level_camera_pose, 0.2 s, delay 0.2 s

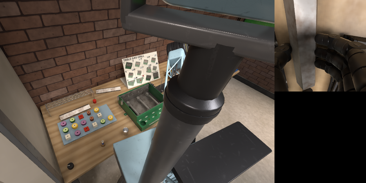R 529 931 1034, -10 99 12, 61 15 -78, 49, tips 0 -74 178, 30 -2 166, 0 -2 166, -30 -2 166. Base. Camera 947, 6 68 73, 100 -9 0
R632733509490599512561515422049t500500500i500500500m500500500r500500500 B500500500

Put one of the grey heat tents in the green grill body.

R632718509491599512561515422034t500523503i500493496m500493496r500493496
